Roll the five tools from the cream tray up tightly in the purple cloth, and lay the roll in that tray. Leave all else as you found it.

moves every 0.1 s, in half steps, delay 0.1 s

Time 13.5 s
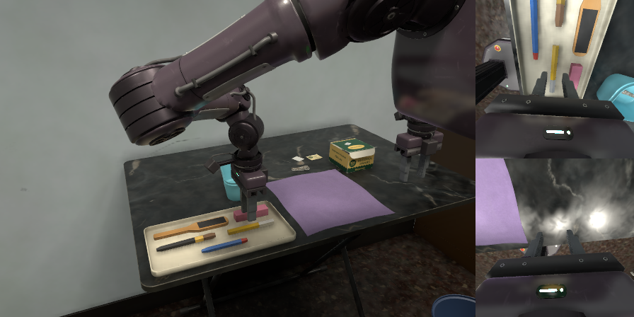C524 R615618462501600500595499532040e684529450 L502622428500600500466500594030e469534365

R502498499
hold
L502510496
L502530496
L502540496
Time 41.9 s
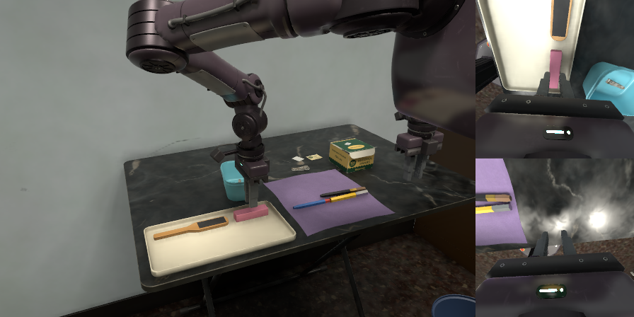C524 R615618462501600500595499531026e684529450 L504622442500600500466500594018e469514389

hold
hold
L500502500
L500514500
L500524500500498500500
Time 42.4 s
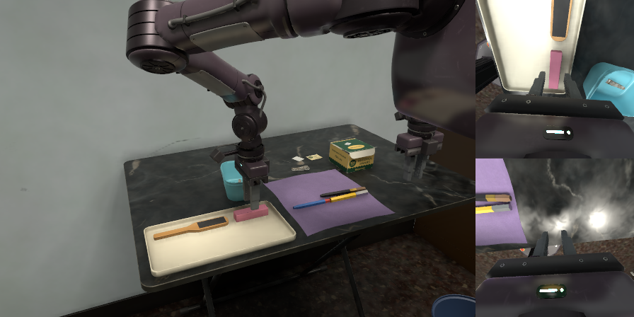C524 R615618462501600500595499531026e684529450 L503623442500600500466500594037e469514389

L499524498
L500518497
L500508497
L500502497
hold
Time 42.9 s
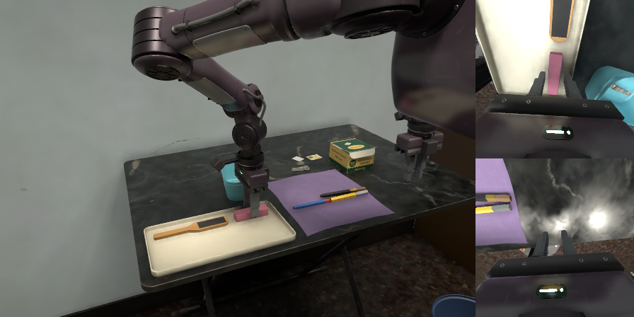C524 R615618462501600500595499531026e684529450 L503628442500600500465500594037e470517390

hold
L502498499500500500477
hold
hold
hold
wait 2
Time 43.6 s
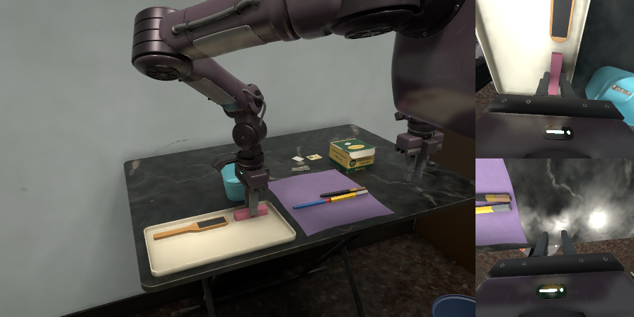C524 R615618462501600500595499531026e684529450 L504628442500600499465500594019e470517390

hold
hold
L499490498
L499460498
L510436502
L538434515500502500500
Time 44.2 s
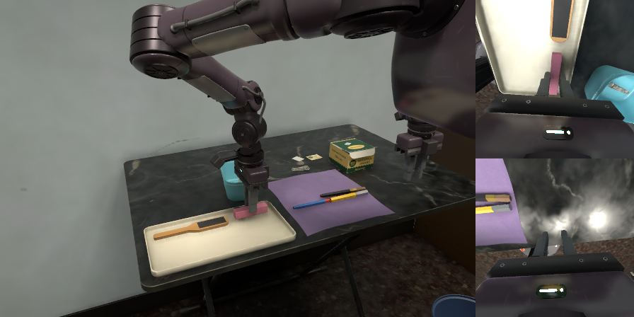C524 R615618462501600500595499531026e684529450 L503625442500600500465500594017e469515389

L566450526e521486548
L586476536500502500500e537498568
L594498539500502500500
L597506540500502500500
L596510538500502500500
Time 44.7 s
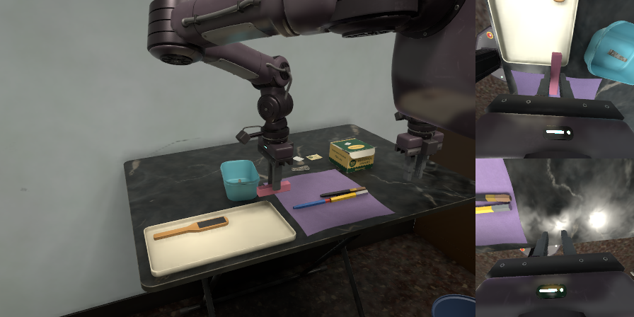C524 R615618462501600500595499531026e684529450 L522614450500600500467500594017e476514401

L589518536500502500500
L572528529
L542544517502502499500
L515552506
L502544499e518518506
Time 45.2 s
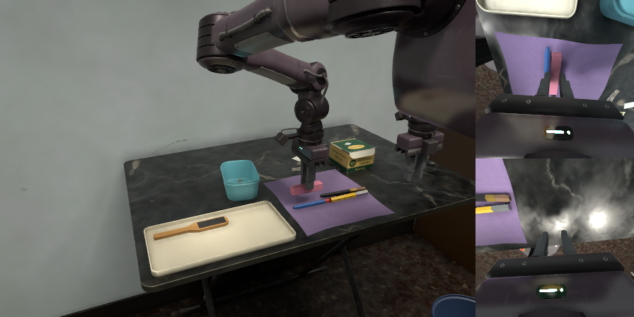C524 R615618462500600500595500531026e684529450 L543622459500600499469501595017e492521415

L497530497
hold
L500502497
hold
hold
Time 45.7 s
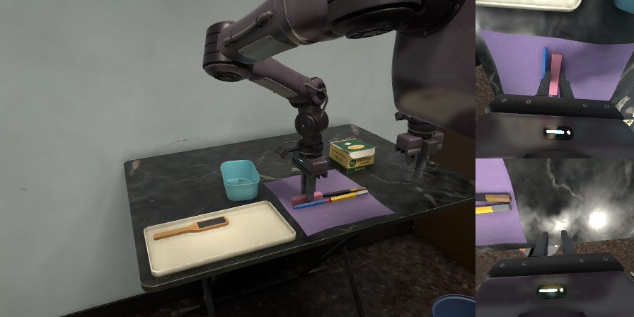C524 R615618462501600500595500532026e684528450 L543629459500600500469500595017e495524416

hold
hold
L497498497
hold
hold
L499498498500500500514
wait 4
